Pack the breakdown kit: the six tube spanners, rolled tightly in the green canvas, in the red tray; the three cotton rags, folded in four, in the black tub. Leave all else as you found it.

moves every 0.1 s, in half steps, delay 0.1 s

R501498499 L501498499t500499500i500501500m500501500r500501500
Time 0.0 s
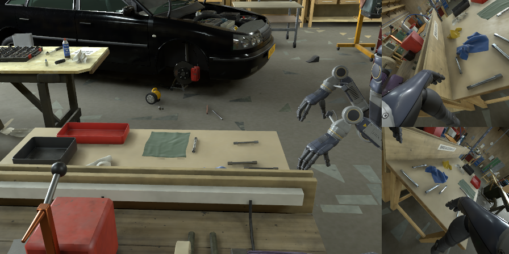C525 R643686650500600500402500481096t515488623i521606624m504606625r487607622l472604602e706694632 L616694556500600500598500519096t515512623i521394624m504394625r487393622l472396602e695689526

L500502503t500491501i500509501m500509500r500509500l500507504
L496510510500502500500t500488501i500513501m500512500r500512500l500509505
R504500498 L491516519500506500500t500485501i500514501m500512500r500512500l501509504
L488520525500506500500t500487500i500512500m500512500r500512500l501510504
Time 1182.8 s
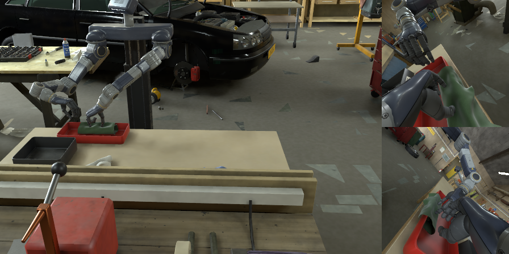C525 R337713727537591480593463502020t515529624i521564625m504565625r487565622l473567609e309695804 L367726724501600507600500494033t516487624i515420625m507457574r490460566l479461560e445645764

hold
hold
Lt500499501
hold
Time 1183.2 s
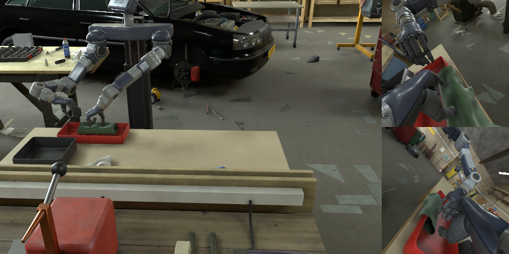C525 R337713727537591480593463502020t515529624i521564625m504565625r487565622l473567609e309695804 L367726724501600507600500494034t515487624i515420625m507457574r490460566l479461560e445645764

Li499500500
hold
Lt499500500
hold
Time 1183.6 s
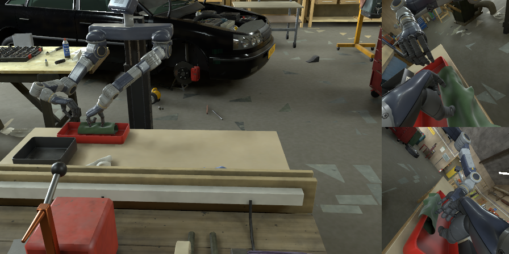C525 R337713727537591480593463502020t515529624i521564625m504565625r487565622l473567609e309695804 L367726724501600507600500494033t515487625i515420625m507457574r490460566l479461560e445645764

hold
hold
hold
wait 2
Li501501500
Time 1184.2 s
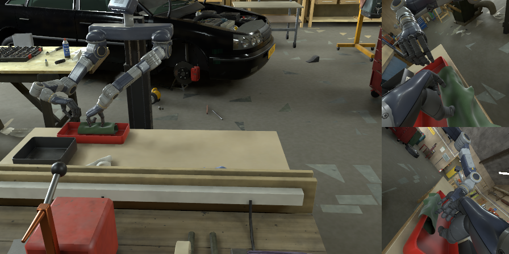C525 R337713727537591480593463502020t515529624i521564625m504565625r487565622l473567609e309695804 L367726724501600507600500494033t515487625i515420625m507457574r490460566l479461560e445645764

hold
Lt500500499
hold
hold
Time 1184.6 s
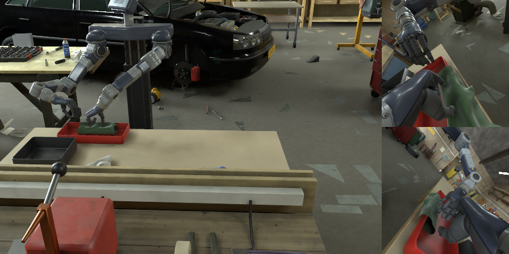C525 R337713727537591480593463502020t515529624i521564625m504565625r487565622l473567609e309695804 L367726724501600507600500494033t515487624i516420625m507457574r490460566l479461560e445645764

hold
Li499500500
hold
Lt500500501
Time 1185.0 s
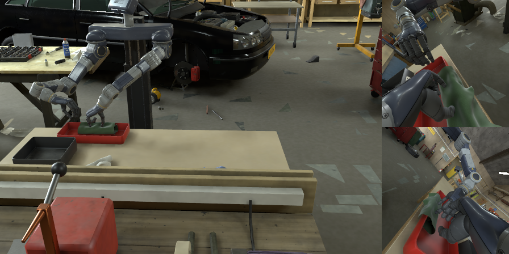C525 R337713727537591480593463502020t515529624i521564625m504565625r487565622l473567609e309695804 L367726724501600507600500494033t515487624i515420625m507457574r490460566l479461560e445645764

hold
hold
hold
hold
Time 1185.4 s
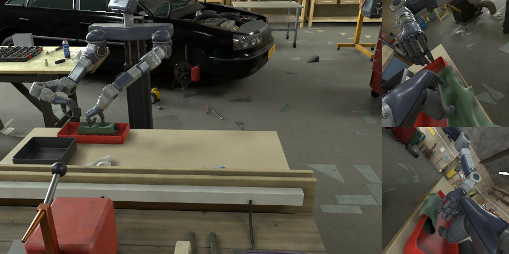C525 R337713727537591480593463502020t515529624i521564625m504565625r487565622l473567609e309695804 L367726724501600507600500494033t515487625i515420625m507457574r490460566l479461560e445645764

hold
L504502498497500500500
L506504497496500502500
L504504496496500502500
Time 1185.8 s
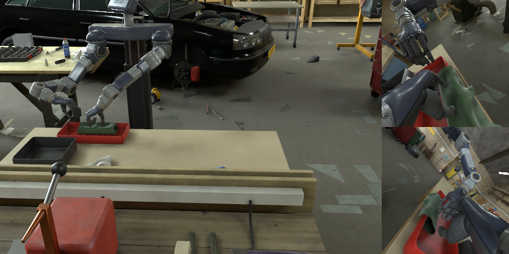C525 R337713727537591480593463502020t515529624i521564625m504565625r487565622l473567609e309695804 L367726724500600506600500494033t515487625i515420625m507457574r490460566l479461560e446645764

L504504496496500499500
L503504494496500499500
R501500501 L503504494496500499500
L503504494
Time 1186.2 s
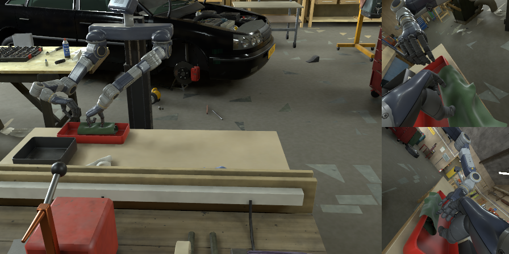C525 R337713727537591480593463502020t515529624i521564625m504565625r487565622l473567609e309695804 L367726722500600503600500494033t516487625i515420625m507457574r490460566l479461560e445645764

L504504496496500499500t499500500
L504504496494500500500
L504504493i500499501
L504504493496500499500
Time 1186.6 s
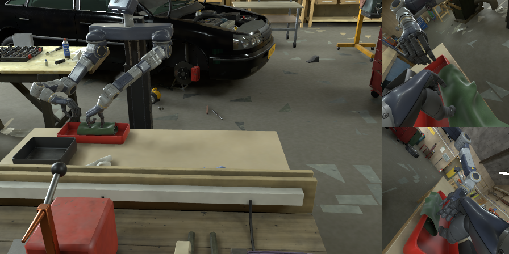C525 R337713727537591480593463502020t515529624i521564625m504565625r487565622l473567609e309695804 L367726721500600501600500494033t516487625i515420625m507457574r490460566l479461560e445645764

L503504494496500499500t498500499
L504506496496500499500
L504506496
L504504493496500499500
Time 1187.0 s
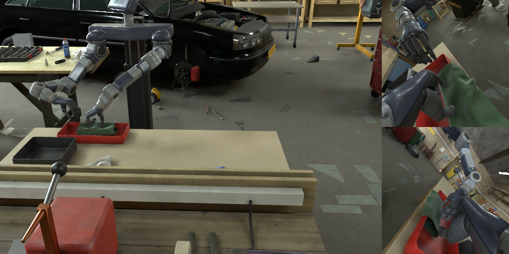C525 R337713727537591480593463502020t515529624i521564625m504565625r487565622l473567609e309695804 L367726720500600498600500494033t515487624i515419626m507457574r490460566l479461560e445645764

Li500500499
L504504498497498500500
hold
Lt499500501i499501500
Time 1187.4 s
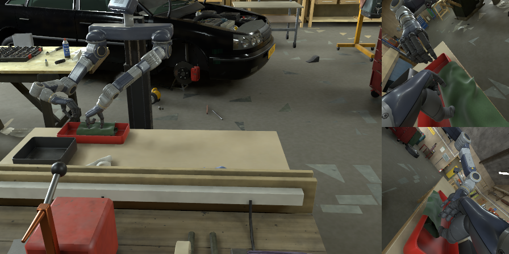C525 R337713727537591480593463502020t515529624i521564625m504565625r487565622l473567609e309695804 L367726719500600496600500495033t515487624i515419625m507457574r490460566l479461560e446645764

L503502500t499500501
hold
hold
hold
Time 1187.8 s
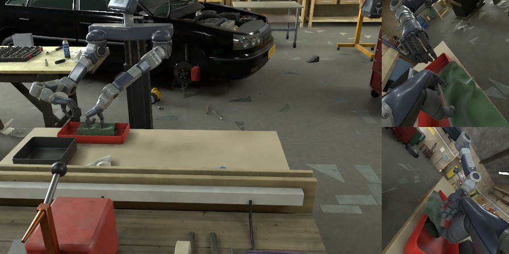C525 R337713727537591480593463502021t515529624i521564625m504565625r487565622l473567609e309695804 L367726719500600496600500495033t514487625i515420625m507457574r490460566l479461560e445644764

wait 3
Rt500500501i500502501
Rt499492502i501511502m500506501r500496498l500499500
Rt499478503i502525503m501519503r502482486l503489496 Lt500499500
Rt500466500i502531500m502531502r502476468l506475481
Rt501468497i502528496m502533499r502481453l507473463
Rm502523497r500495464l501485462
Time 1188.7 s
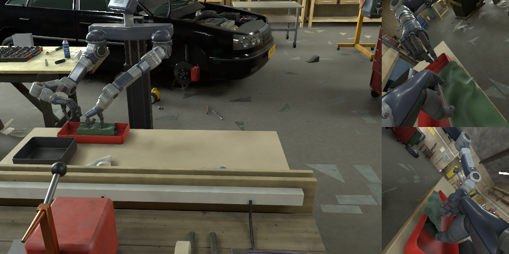C525 R337713727537591480593463502075t515502626i523594628m505590628r489542597l478547596e309695804 L367726719500600496600500495033t515487625i515420625m507457574r490460566l479461560e445644764

Rr500502483l500498474
Rr501500495l500501490 Lt501500500
Ri500504499r501500498l501500498
Rt500511501i500494500m500492500r500500496l501500497 Li500501500
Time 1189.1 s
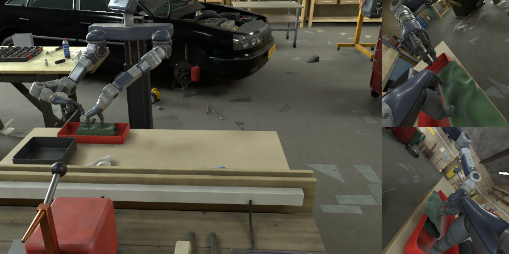C525 R337713727537591480593463502096t515488623i524603625m506606625r490540569l478539563e309695804 L367726719500600496600500494033t515487625i515420625m507457574r490460566l479461560e445645764

Rt500516501i500489500m500488500
Rt500514500i500488500m500488500r500500498
Rt500511500i500489500m500488500l500500499
Rt500514500i500488500m500488500
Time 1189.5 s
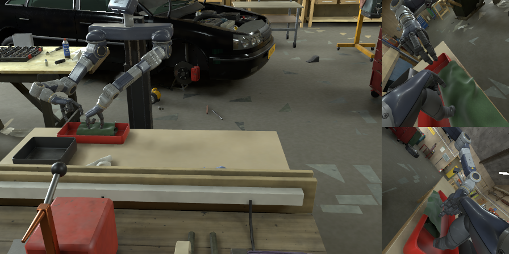C525 R337713727537591480593463502073t515504624i524591625m506594625r490540566l479539560e309695804 L367726719500600496600500494033t515487625i515420625m507457574r490460566l479461560e446645764

Rt500514500i500488500m500488500 Lt499500500
Rt500512500i500488500m500488500
Rt500508500i500493500m500488500
Rt500502500i500495500m500495500
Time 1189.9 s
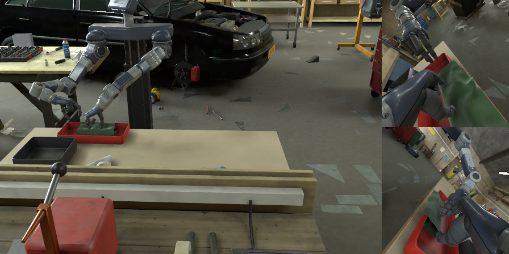C525 R337713727537591480593463502043t515519624i524576625m506578625r490540566l478539560e309695804 L367726719500600496600500494033t515487624i515420625m507457574r490460566l479461560e446645764

Rt500502500i500496500m500496500 Li501500500
Rt500503499m500498499
Rt500501500m500498500
Rt500505499i500497499m500497499l500500499
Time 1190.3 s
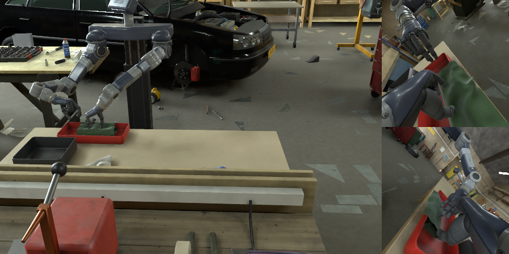C525 R337713727537591480593463502034t515523624i524571625m506572625r490540566l478539560e309695804 L367726719500600496600500495033t515487624i516420625m507457574r490460566l479461560e446645764

Rt500499501i500501500m500499501
Ri500501500l501500500 Li499500500
hold
Rt500499500
hold
Li500501500
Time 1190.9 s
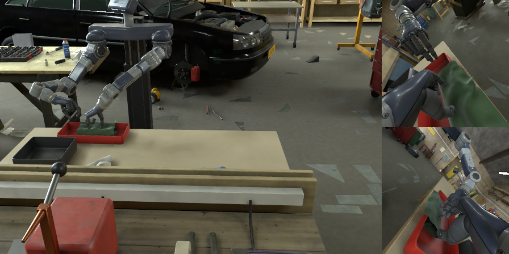C525 R337713727537591480593463502034t515522625i524571625m506571626r490540566l479539560e309695804 L367726719500600496600500495033t515487624i515420625m507457574r490460566l479461560e446645764

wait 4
Lt499500499
hold
hold
R503498503 L504502504
R505498507 L505502507 B502499500
R505500513 L506502511 B505499500
R505500515 L508500515t501500501 B507498500
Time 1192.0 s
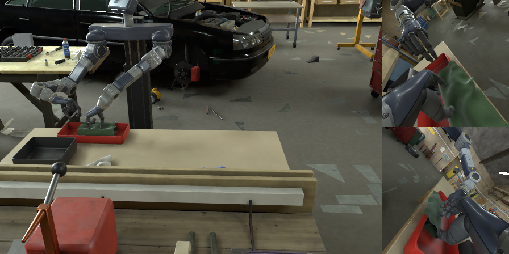C525 R337713727537591480593463502034t515522625i524571625m506571626r490540566l479539560e309696804 L367726719500600496600500495033t514487624i515420625m507457574r490460566l479461560e446644763

R508500518e495508514 L509500519 B509497500
R511498524 L509500522 B511497500
R511498526 L511500526 B513497500
R511500529 L512500528 B514496500
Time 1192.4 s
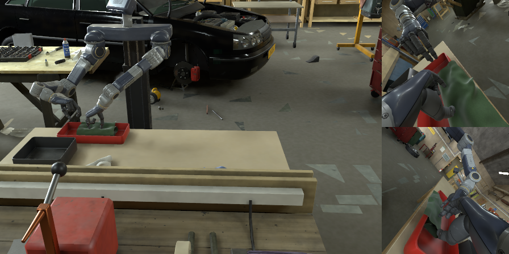C525 R337713727537591480593463502034t515522625i524571625m506571626r490540566l479539560e307699804 L367726719500600496600500495033t515487624i515420625m507457574r490460566l479461560e448641758

R511498529 L514502529 B514496501
R511498529 L511502529 B514496501
R513500531 L511500529 B514496500
R511500529 L512500528 B513496500
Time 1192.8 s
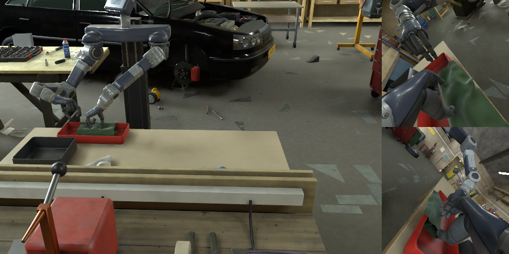C525 R337713727537591480593463502034t515522625i524571625m506571626r490540566l479539560e306703802 L367726719500600496600500495033t515487625i515420625m507457574r490460566l479461560e450637752

R509500525 L511500524 B512496500
R509498522 L509500522 B511497500
R508498518 L508500518i499500501 B509498500
R506498514 L508500512 B506498500
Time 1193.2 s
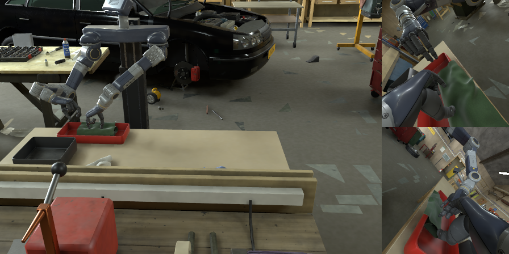C525 R337713727537591480593463502034t515522625i524571625m506571626r490540566l479539560e306706801 L367726719500600496600500495033t515487625i515420626m507457574r490460566l479461560e451634748

L506500508 B503499500
R503498506
hold
Li500500499
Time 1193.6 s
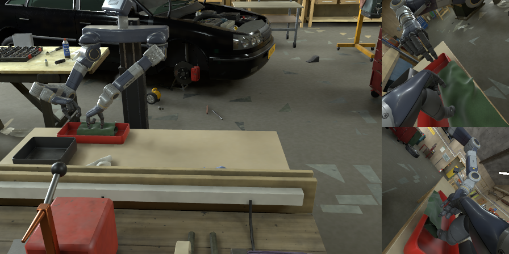C525 R337713728537591480593463502034t515522625i524571625m506571626r490540566l479539560e306706801 L367726719500600496600500495033t515487625i514419626m507457574r490460566l479461560e451634747

hold
hold
Li501501500
R501498501
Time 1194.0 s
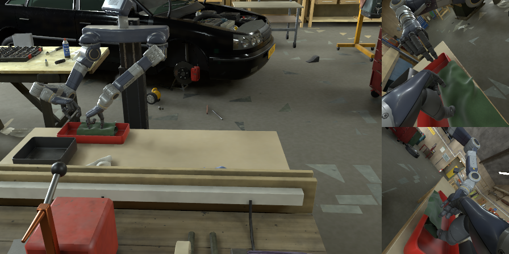C525 R337713727537591480593463502034t515522625i524571625m506571626r490540566l479539560e306706801 L367726719500600496600500495034t515487625i515419625m507457574r490460566l479461560e451634747

hold
hold
hold
R503506500503502494500 Lt499500500i500501500
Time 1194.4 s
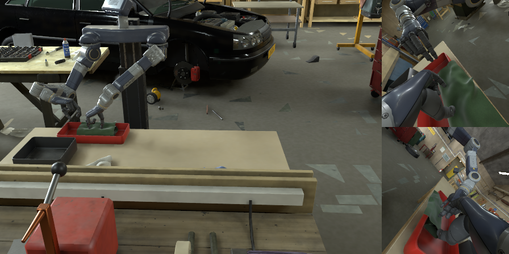C525 R337713727537591480593463502034t515522625i524571625m506571626r490540566l479539560e306706801 L367726719500600496600500495033t515487625i515419625m507457574r490460566l479461560e451634748

R503512497508504488500
R501520496511504485500
R504524496511504483500
R508524497508504483500
